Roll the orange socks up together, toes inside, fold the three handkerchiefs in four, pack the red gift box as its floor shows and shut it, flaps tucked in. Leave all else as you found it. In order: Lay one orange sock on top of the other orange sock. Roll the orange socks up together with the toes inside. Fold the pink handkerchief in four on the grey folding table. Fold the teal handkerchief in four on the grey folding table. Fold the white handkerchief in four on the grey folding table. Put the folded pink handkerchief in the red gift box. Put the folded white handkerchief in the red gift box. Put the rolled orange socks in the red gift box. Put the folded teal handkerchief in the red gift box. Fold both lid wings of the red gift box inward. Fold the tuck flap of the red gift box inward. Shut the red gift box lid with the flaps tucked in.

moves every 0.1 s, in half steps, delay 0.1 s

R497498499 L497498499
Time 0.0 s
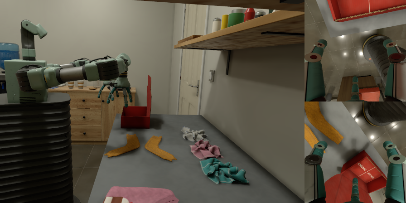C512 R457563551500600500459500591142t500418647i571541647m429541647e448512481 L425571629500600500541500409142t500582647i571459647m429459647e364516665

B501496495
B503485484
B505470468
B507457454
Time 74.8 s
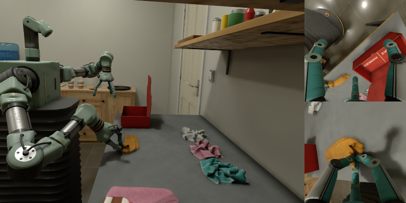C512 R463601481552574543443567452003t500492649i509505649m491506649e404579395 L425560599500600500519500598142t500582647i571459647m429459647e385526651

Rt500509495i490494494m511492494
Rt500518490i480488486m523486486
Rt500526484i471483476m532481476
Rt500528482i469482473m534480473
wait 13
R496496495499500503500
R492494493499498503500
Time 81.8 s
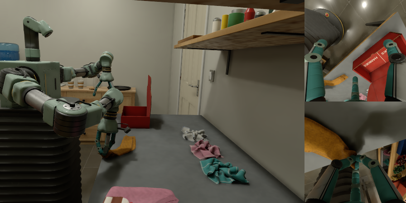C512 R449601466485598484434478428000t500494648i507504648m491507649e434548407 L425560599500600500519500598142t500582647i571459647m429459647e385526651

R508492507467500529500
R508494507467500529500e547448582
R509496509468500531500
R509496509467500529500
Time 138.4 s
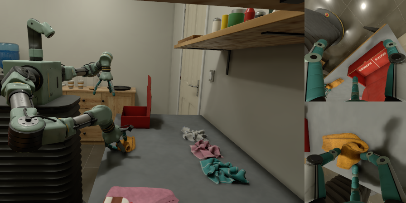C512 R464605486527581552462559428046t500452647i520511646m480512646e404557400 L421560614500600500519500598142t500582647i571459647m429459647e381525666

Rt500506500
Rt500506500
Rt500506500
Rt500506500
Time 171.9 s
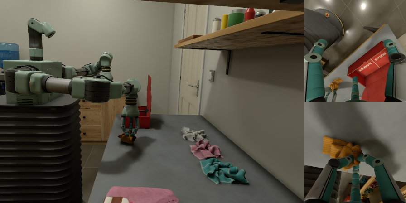C512 R474594505500599484494484401007t500490648i511508647m491507649e446529450 L421560614500600500519500598142t500582647i571459647m429459647e381526666

R496494524456488501500
R496496524458486500500
R497498526457486498500
R497500526459486497500
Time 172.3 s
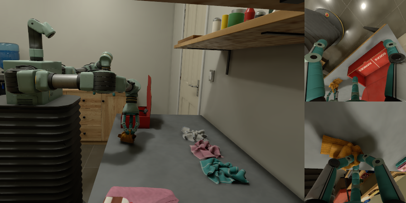C512 R473593509501592462501462408007t500490648i511508647m490507649e448524467 L421560614500600500519500598142t500582647i571459647m429459647e381526666

R495502527458486495500
R494502529461486496500
R494504529463486496500
R495506531470486497500
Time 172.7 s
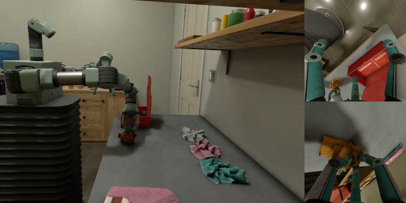C512 R473593513505582442507442419007t500491647i511508647m490507649e447521484 L421560614500600500519500598142t500582647i571459647m429459647e381526666

R494510529474486497500
R495514527479488497500
R495516522483490497500
R494518520488492497500
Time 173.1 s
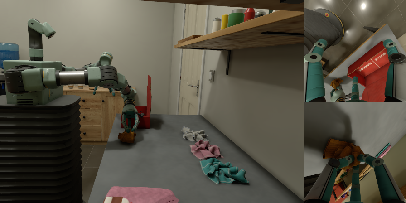C512 R473594517511573432511431428007t500491647i511508647m490507649e445521498 L421560614500600500519500598142t500582647i571459647m429459647e382526666

R495518518492494497500
R495516513495494498500
R497512508
R497506504
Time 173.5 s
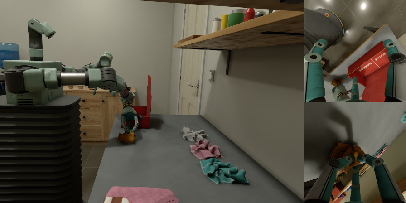C512 R473597520515567427513426434007t500491647i511508647m490507649e443524504 L421560614500600500519500598142t500582647i571459647m429459647e382526666

hold
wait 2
R497498499
R496502502503500501500
R498506505504500500500
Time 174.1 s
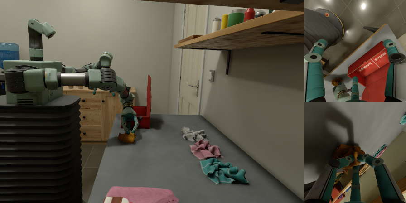C512 R473599521516567427514426435007t500491647i511508647m490507649e442525505 L421560614500600500519500598142t500582647i571459647m429459647e382526666

R498508510505500502500
R498508510505500502500
R497506508505500502500
hold
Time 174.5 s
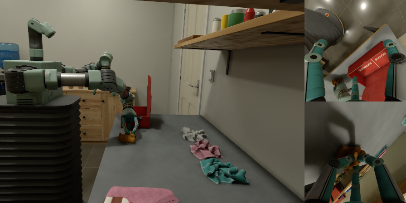C512 R473600523515568429514427433007t500491647i511508647m490507649e442526506 L421560614500600500519500598142t500582647i571459647m429459647e382526666

hold
hold
hold
R499496498500502500500t500510495i490493494m514490491
R497494499502502499500t500503497i495496496m507494494
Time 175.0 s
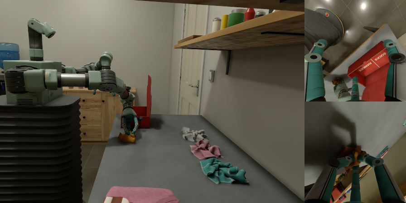C512 R472601523515570430515428432007t500491647i511508647m490507649e442527505 L421560614500600500519500598142t500582647i571459647m429459647e382526666

R497494499502504499500t500493499i503501499m497500497
R497492499504506500500t500489499i507503500m492503498
R498494501507506501500t500490500i507503501m491504499
R499494503510504502500t500493500i505503501m492504500
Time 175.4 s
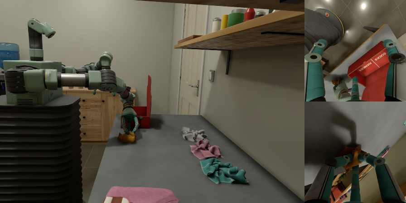C512 R472600524514570430513429431015t500484647i514509646m488508646e442527505 L421560614500600500519500598142t500582647i571459647m429459647e382526666

R498494505512502501500t500498500i502501500m497501500
R496496506513500500500
R496496506514500502500t500501500
R496496506514500502500
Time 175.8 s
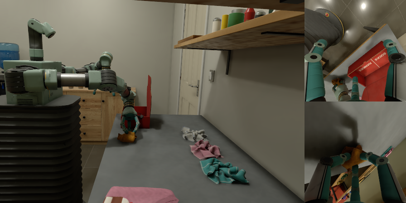C512 R472600525512574434513433427027t500478647i519511647m481511646e443526503 L421560614500600500519500598142t500582647i571459647m429459647e382526666

R494496507514500502500
R494496507514500502500
R494496507512500503500
R496498506512500501500
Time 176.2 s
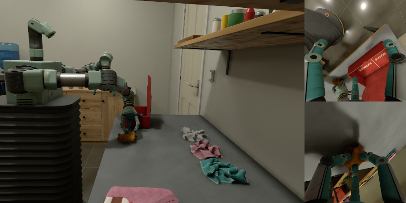C512 R472600526511579440513439422027t500479647i519511647m481511646e444526500 L421560614500600500519500598142t500582647i571459647m429459647e382526666

R496498506510500502500
hold
hold
hold
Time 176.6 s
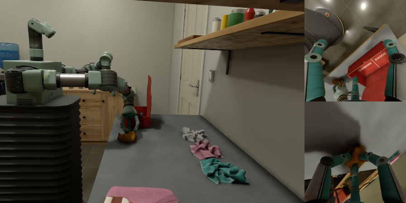C512 R472600527510582444514443419027t500479647i519511647m481511646e445526498 L421560614500600500519500598142t500582647i571459647m429459647e382526666

R497496499502500499500
hold
hold
hold
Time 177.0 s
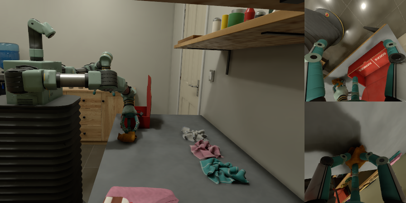C512 R472600528510583445514444418027t500479647i519511647m481511646e445526497 L421560614500600500519500598142t500582647i571459647m429459647e382526666

hold
R499492498505500502500t500494500i505503500m495503500e503508492
R499486498510500502500t500485500i512507500m488507500
R498476496518500505500t500479500i518510500m482510500
R498468496524500504500
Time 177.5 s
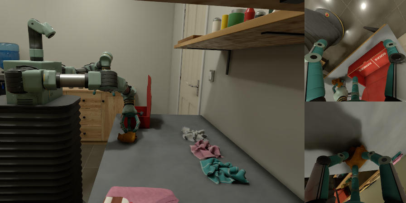C512 R472599528510584447515446417044t500469647i526515647m474515646e445526496 L421560614500600500519500598142t500582647i571459647m429459647e382526666

R498460496532500507500
R497458495537502507500
R499458489541502507500
R500458482543502506500
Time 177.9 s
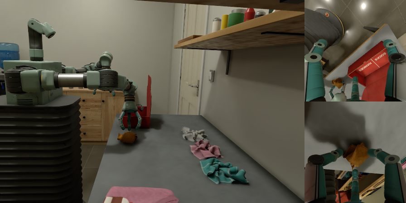C512 R472594528506592462516461409069t500457647i537521647m463521646e447524486 L421560614500600500519500598142t500582647i571459647m429459647e382526666

R503462474543504506500
R504464467543504506500
R505466460540506505500
R504470456538506506500
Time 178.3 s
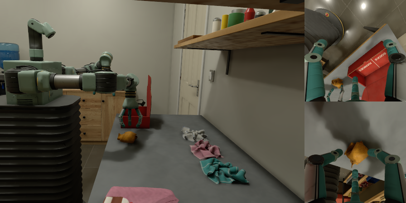C512 R472588525503599484515483403070t500457647i537521647m463521646e448525470 L421560614500600500519500598142t500582647i571459647m429459647e381526666

R504476456536508505500
R504480461531508505500
R504486465526506503500
R502488472519504502500
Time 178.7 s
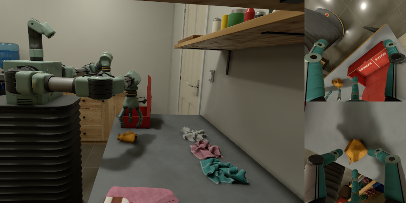C512 R473585520500600500512500401070t500457647i537521647m463521646e447528454 L421560614500600500519500598142t500582647i571459647m429459647e381526666

hold
R499496489
hold
hold
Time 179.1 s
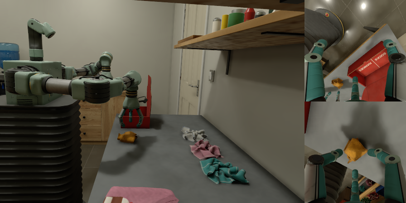C512 R473584517499600508510508401070t500457647i537521647m463521646e445530448 L421560614500600500519500598142t500582647i571459647m429459647e381526666

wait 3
R497498499500496500500t500492500i507504500m493505500
R496498500501488497500t500485500i513508500m487508500e501504502
R496498500500480496500 Le502496499
R493498499499472494500e500500500
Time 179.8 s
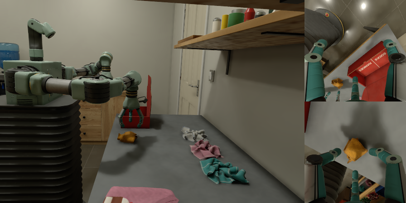C512 R473584517499600508512509401084t500449647i543525647m457525647e445530448 L421560614500600500519500598142t500582647i571459647m429459647e381526666

R492498497498466492500
R490500498498460492500
R488500499497456493500
R489500501496456491500
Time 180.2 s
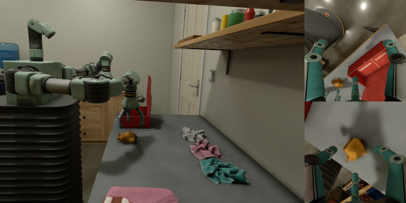C512 R473584517501600508529507404099t500442647i550529647m450529646e445530447 L421560614500600500519500598142t500582647i571459647m429459647e381526666

R489500501496456491500
R489500501496456491500
R490500498496456491500
R490500498497454493500
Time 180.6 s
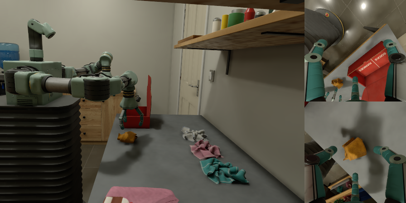C512 R471585518504600506550503414100t500442647i550529647m450529646e445528447 L421560614500600500519500598142t500582647i571459647m429459647e381526666

R490500498497456493500
R489500501497456493500
R489500501496456491500
R489500501494456492500e501498502
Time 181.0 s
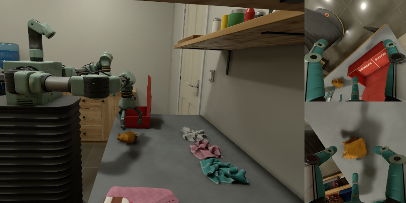C512 R470585518507600505568500426100t500442647i550529647m450529646e445526447 L421560614500600500519500598142t500582647i571459647m429459647e381526666

R490500498494456492500e501498502
R491500500494456492500
R490500498492456493500
R489500501492454493500
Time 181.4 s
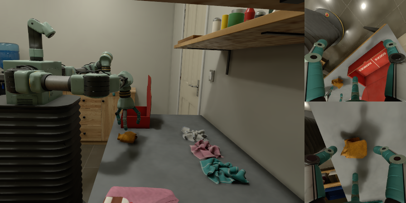C512 R469585518510599504584494447100t500442647i550529647m450529646e445525447 L421560614500600500519500598142t500582647i571459647m429459647e381525666

R489500501492454493500
R489500501493456494500
R490500498492456493500
R490500498492456493500
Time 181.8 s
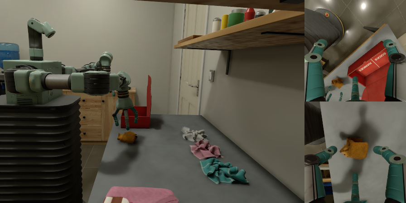C512 R468586518513599503594488469100t500442647i550529647m450529646e445523448 L421560614500600500519500598142t500582647i571459647m429459647e381525666

R490500498492458493500
R491500500493462494500
R491498500494468496500
R493498499495476498500
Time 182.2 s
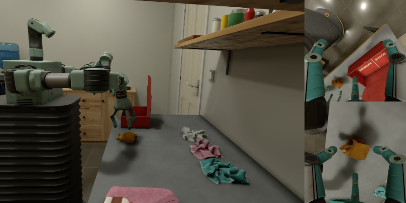C512 R467586518516599502598484492100t500442647i550529647m450529646e445520448 L421560614500600500519500598142t500582647i571459647m429459647e381525666

hold
hold
hold
hold
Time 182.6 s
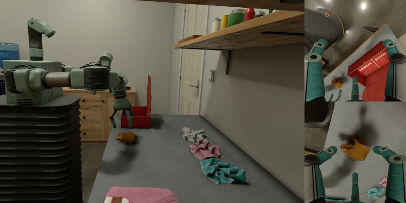C512 R466586518517599501599483502100t500442647i550529647m450529646e445519448 L421560614500600500519500598142t500582647i571459647m429459647e381525666

hold
B503494500
B509485500
B515473500
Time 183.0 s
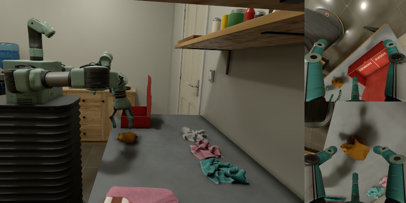C512 R466586518517599501599483503100t500442647i550529647m450529646e445519448 L421560614500600500519500598142t500582647i571459647m429459647e382525666

R506502489502500499500 B521463500
B525454500
B529448501
B531444501
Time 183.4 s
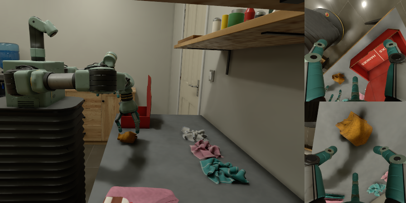C512 R478587501517598502598483503100t500442647i550529647m450529646e454519433 L433560597500600500519500598142t500582647i571459647m429459647e392525651

B533443500
B532443500
B530446500
B528450500
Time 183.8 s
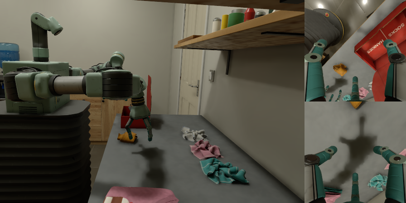C512 R493587478517598502598483503100t500442647i550529647m450529646e470519411 L448560574500600500519500598142t500582647i571459647m429459647e406525629

B524457500
B519465500
B513476500
B508487500
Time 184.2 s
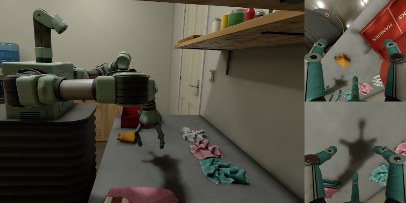C512 R503587462517598502598483503100t500442647i550529647m450529646e481519393 L458560558500600500519500598142t500582647i571459647m429459647e417525611

hold
hold
hold
hold
